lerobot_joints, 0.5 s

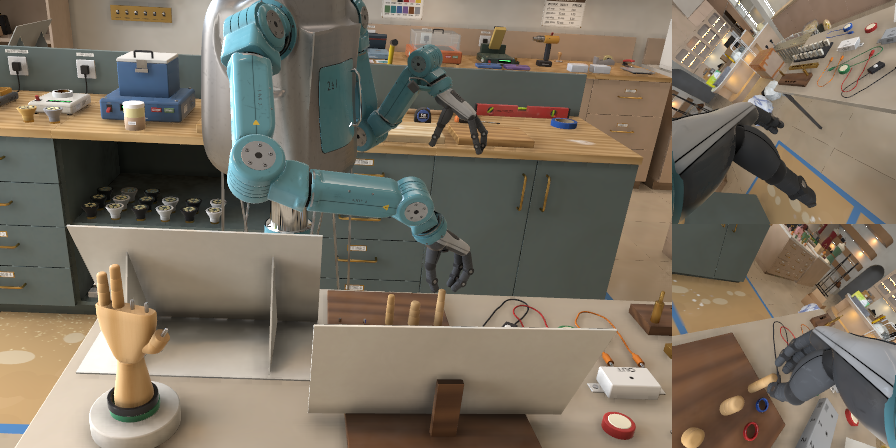R joints 28 45 -44 92 62 -48 -21, 457 -233 107, -1 0 -100, 69 72 0, 25, tips 15 27 124, 24 68 125, 6 67 125. L joints 10 6 -15 141 -3 -112 15, 370 176 278, 0 0 -100, -100 0 0, 96, tips 15 12 123, 21 -106 124, 4 -106 125. Torso joints 449. Base. Camera 645 -1321 686, -33 86 -39, 92 38 5
{"right_j1.pos": 27.6, "right_j2.pos": 45.2, "right_j3.pos": -43.8, "right_j4.pos": 91.8, "right_j5.pos": 62.4, "right_j6.pos": -48.1, "right_j7.pos": -20.6, "right_grip.pos": 27, "right_thumb_x.pos": 15.2, "right_thumb_y.pos": 27.3, "right_thumb_z.pos": 124.1, "right_index_x.pos": 24.0, "right_index_y.pos": 68.2, "right_index_z.pos": 125.1, "right_middle_x.pos": 5.9, "right_middle_y.pos": 67.4, "right_middle_z.pos": 124.8, "left_j1.pos": 10.5, "left_j2.pos": 5.9, "left_j3.pos": -15.5, "left_j4.pos": 141.2, "left_j5.pos": -2.5, "left_j6.pos": -111.8, "left_j7.pos": 15.4, "left_grip.pos": 100, "left_thumb_x.pos": 15.1, "left_thumb_y.pos": 12.0, "left_thumb_z.pos": 123.1, "left_index_x.pos": 21.2, "left_index_y.pos": -105.7, "left_index_z.pos": 124.2, "left_middle_x.pos": 4.1, "left_middle_y.pos": -106.2, "left_middle_z.pos": 125.3, "t1.pos": 448.7, "forward.pos": 0.0, "left.pos": 0.0, "turn_left.pos": 0.0}

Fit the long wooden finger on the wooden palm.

{"right_j1.pos": 25.9, "right_j2.pos": 40.9, "right_j3.pos": -45.4, "right_j4.pos": 82.8, "right_j5.pos": 62.8, "right_j6.pos": -42.0, "right_j7.pos": -27.2, "right_grip.pos": 27, "right_thumb_x.pos": 15.4, "right_thumb_y.pos": 26.1, "right_thumb_z.pos": 123.8, "right_index_x.pos": 23.5, "right_index_y.pos": 66.7, "right_index_z.pos": 125.1, "right_middle_x.pos": 6.2, "right_middle_y.pos": 67.8, "right_middle_z.pos": 124.8, "left_j1.pos": 10.5, "left_j2.pos": 6.0, "left_j3.pos": -15.4, "left_j4.pos": 141.2, "left_j5.pos": -2.5, "left_j6.pos": -111.8, "left_j7.pos": 15.4, "left_grip.pos": 100, "left_thumb_x.pos": 15.1, "left_thumb_y.pos": 12.0, "left_thumb_z.pos": 123.1, "left_index_x.pos": 21.2, "left_index_y.pos": -105.7, "left_index_z.pos": 124.2, "left_middle_x.pos": 4.1, "left_middle_y.pos": -106.2, "left_middle_z.pos": 125.3, "t1.pos": 448.7, "forward.pos": 0.0, "left.pos": 0.0, "turn_left.pos": 0.0}
